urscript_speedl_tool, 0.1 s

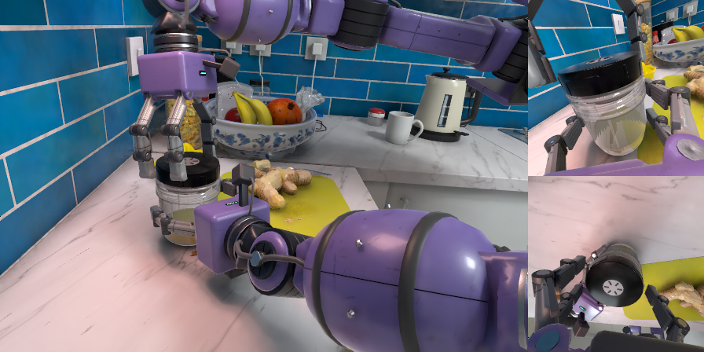R -104 210 514, 12 98 -17, 40 11 91, 112. L -103 283 514, -59 17 79, 80 1 59, 98. Camera 338, 3 39 92, 100 -7 0

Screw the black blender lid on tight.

speedl(in_tool([-0.008, -0.002, -0.005, -0.36, 0.56, -0.35]), a=5) # right
rq_move(31) # right
speedl(in_tool([0.001, 0.003, 0.005, 0.00, 0.00, 0.00]), a=5) # left
rq_move(84) # left
